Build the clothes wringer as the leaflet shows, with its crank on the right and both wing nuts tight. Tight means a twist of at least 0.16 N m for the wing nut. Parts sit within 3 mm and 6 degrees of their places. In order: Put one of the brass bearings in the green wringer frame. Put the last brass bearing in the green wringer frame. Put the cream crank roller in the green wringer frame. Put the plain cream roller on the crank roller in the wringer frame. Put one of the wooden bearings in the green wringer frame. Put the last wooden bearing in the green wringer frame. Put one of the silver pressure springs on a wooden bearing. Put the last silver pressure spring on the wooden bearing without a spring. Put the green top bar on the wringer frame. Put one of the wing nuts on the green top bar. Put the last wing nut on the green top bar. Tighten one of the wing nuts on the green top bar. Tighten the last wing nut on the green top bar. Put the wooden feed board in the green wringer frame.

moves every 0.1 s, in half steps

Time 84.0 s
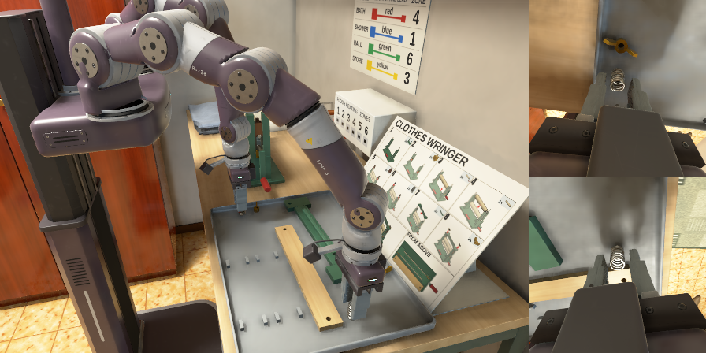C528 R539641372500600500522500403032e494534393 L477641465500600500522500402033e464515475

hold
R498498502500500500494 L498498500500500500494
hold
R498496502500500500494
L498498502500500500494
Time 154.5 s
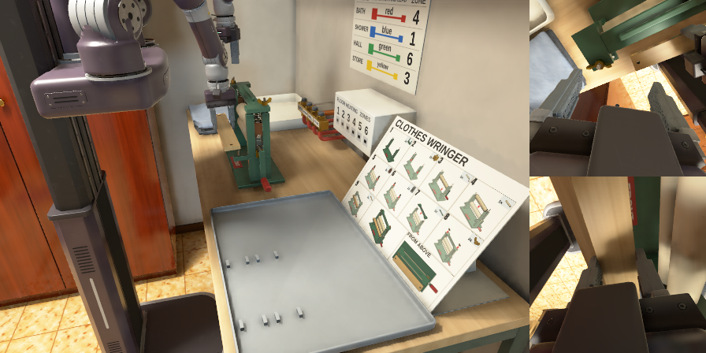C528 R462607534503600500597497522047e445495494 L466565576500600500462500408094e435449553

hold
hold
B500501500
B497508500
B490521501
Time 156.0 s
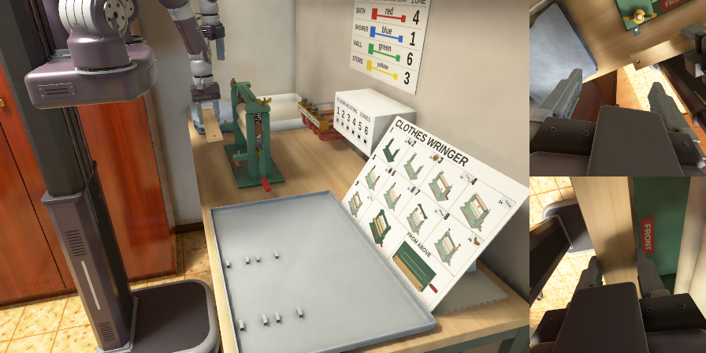C528 R447607554504600501597496522047e430494514 L451565596500600500462500407094e420449573

hold
R496498500
hold
hold
R517498482
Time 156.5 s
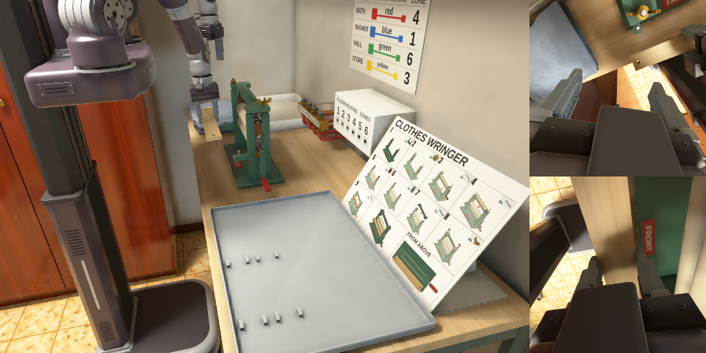C528 R447607554504600501597496523047e430494514 L450565596500600500463500407094e419449574

R535500473500502500500
R547506475
R551514481502502500500
R544518489 L498498498
R532516497500502500500
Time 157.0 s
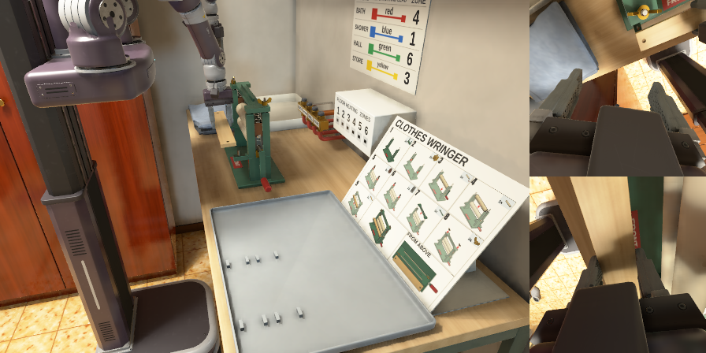C528 R459611550503600501598497521047e437497512 L450565597500600500463500407094e419449574

R516508500
hold
hold
hold
hold
hold
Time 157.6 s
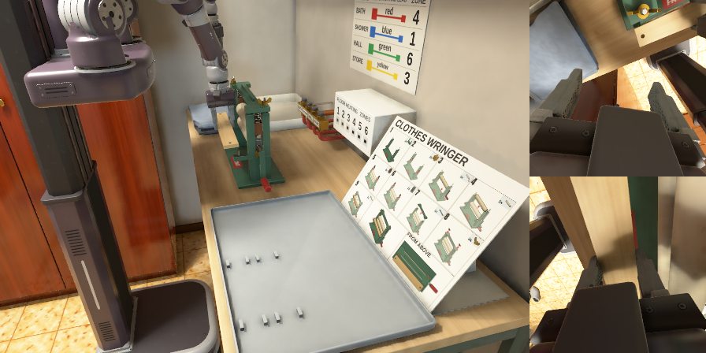C528 R461612550503600501598497521047e439499512 L450565597500600500463500407094e419449574

hold
hold
hold
R502498498
R506502500500498500500
R510504500
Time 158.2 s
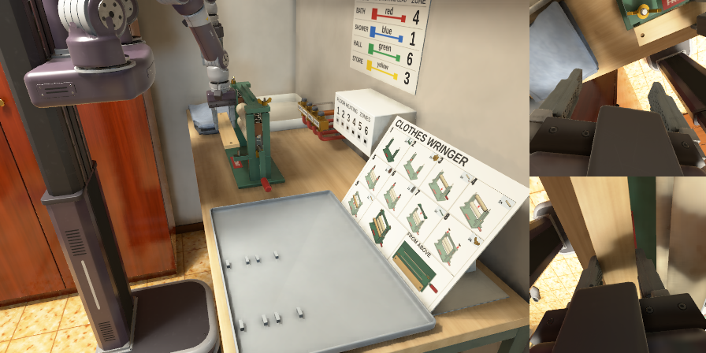C528 R461612550503600501598497521047e439499512 L450565597500600500463500407094e419449574

R512506500
R512506502500498498500
R512506502
R510506502
R506510500
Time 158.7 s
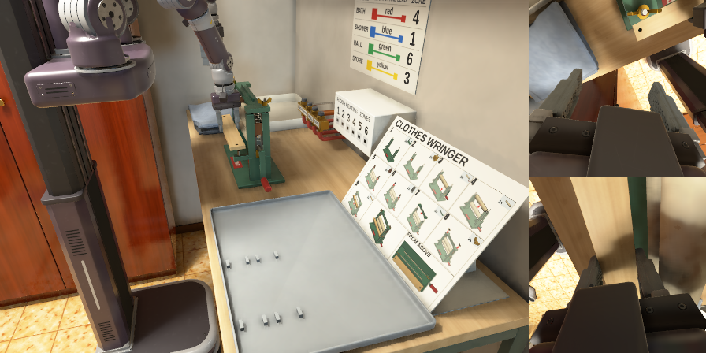C528 R465614551504600501597496523047e441502513 L450565597500600500463500407094e419449574

R504512498
R500512498
R498510498
R498508496
R498504496
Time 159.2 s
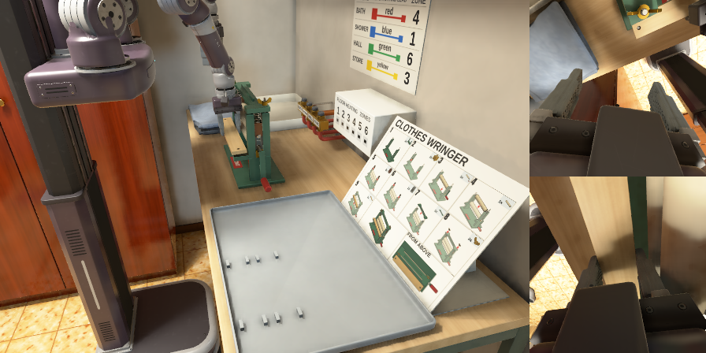C528 R466618551504600501597496523047e442505514 L450565597500600500463500407094e419449574

hold
hold
hold
R498502498
R498508498500500502500
R498510498
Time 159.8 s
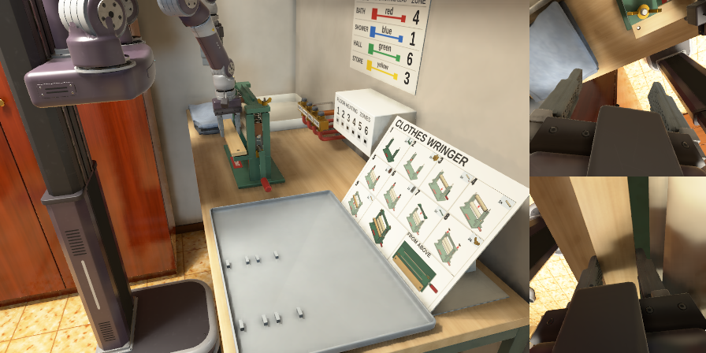C528 R465619551503600501597497523047e442507514 L450565597500600500463500407094e419449574

R498508498
R498502498500500500500
hold
hold
R498504498500500500514
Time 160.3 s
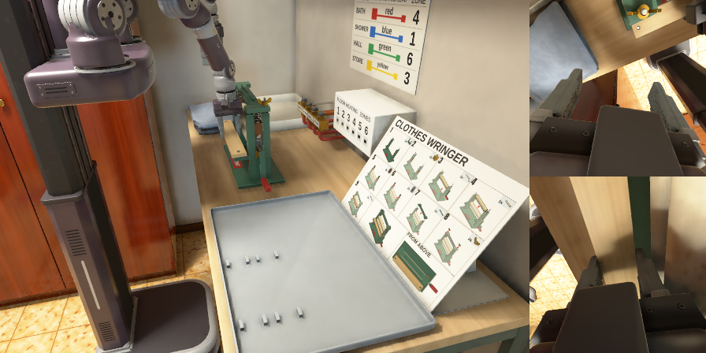C528 R465620551502600501597497523048e442508514 L450565597500600500463500407094e419449574

R498504498500500500505
R500500498
hold
R498494496
R498486496
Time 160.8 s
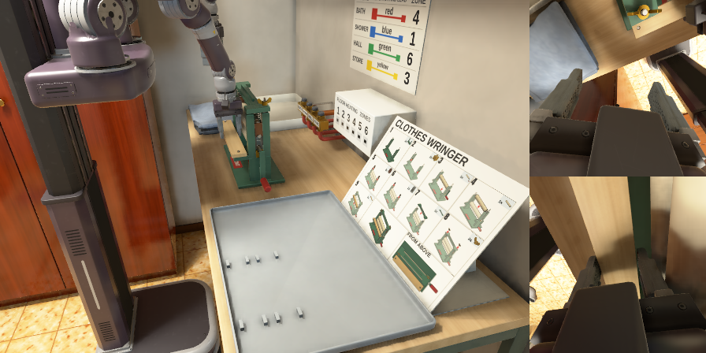C528 R465620551502600501597498523052e442508514 L450565597500600500463500407094e419449574

R498478498
R498474498
R498474498
R498476498
R490478496
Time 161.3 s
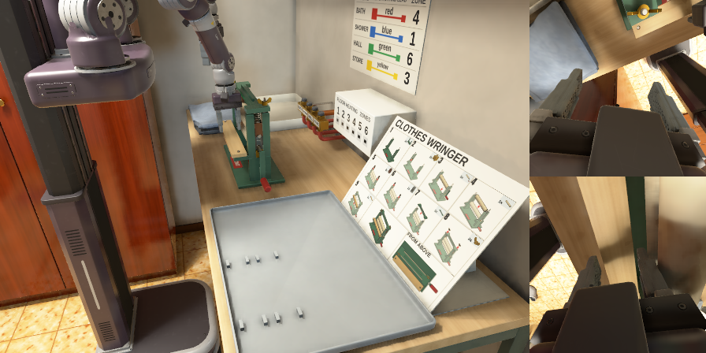C528 R465614551503600501597497523052e442503513 L450565597500600500463500407094e419449574

R476478493
R464474485
R455468475
R459462457
R472456431
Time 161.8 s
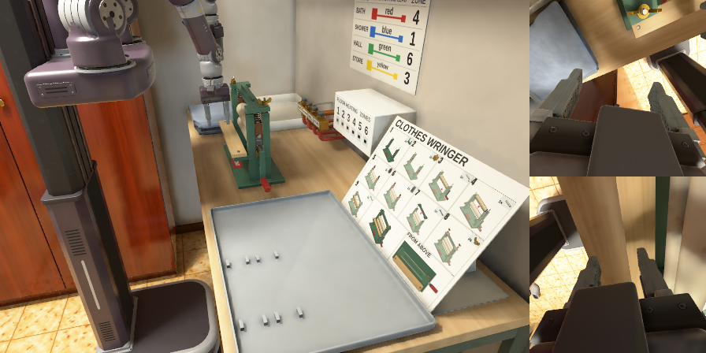C528 R456606544503600501597497523052e436492510 L450565597500600500463500407094e419449574

R485452408498500502500
R493452396498500504500
R495452392e496444428
R495452392498500502500e492444426 Le498500500
R493456402498500502500
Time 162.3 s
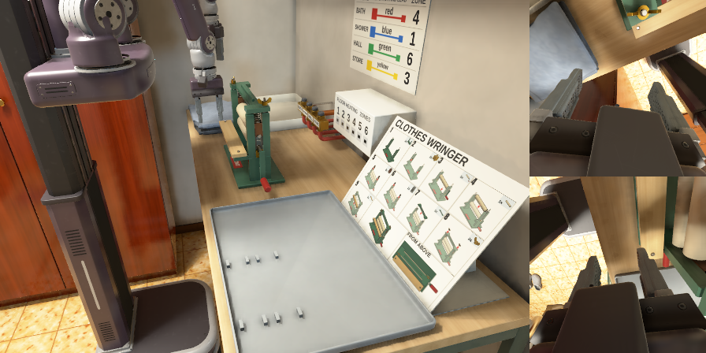C528 R454593517501600502597499523052e434475492 L450565597500600500463500407094e419449574

R494464420
R496476446496500502500
R499490476
R500496494
hold
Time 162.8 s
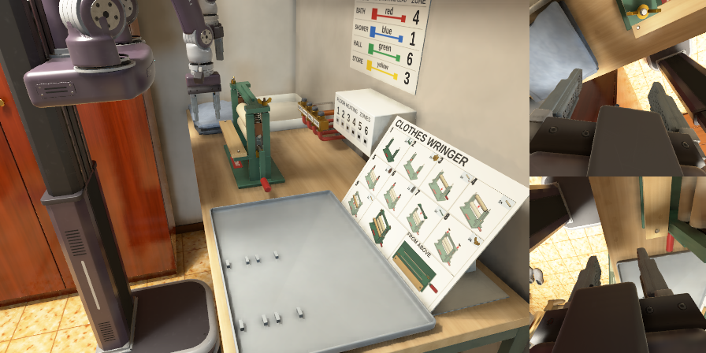C528 R454589509500600500597500523052e433469485 L450565597500600500463500407094e419449574

hold
hold
hold
hold
hold
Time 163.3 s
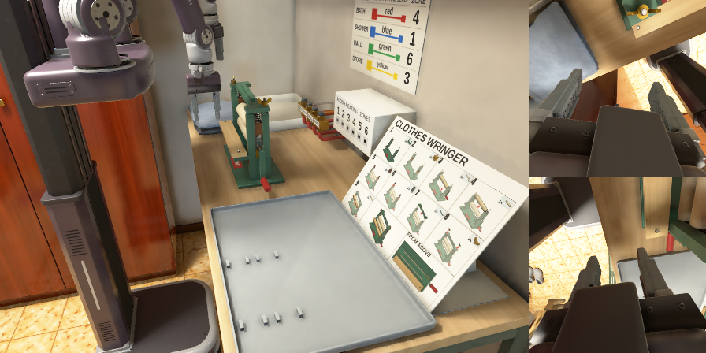C528 R454589509500600500597500523052e433469485 L450565597500600500463500407094e419449574

hold
hold
hold
hold
hold
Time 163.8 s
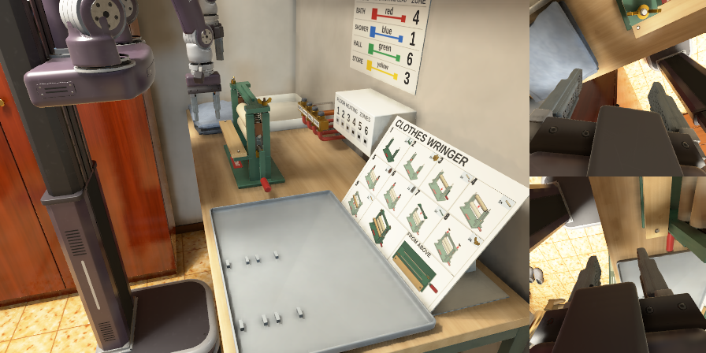C528 R454589509500600500597500523052e433469485 L450565597500600500463500407094e419449574

done
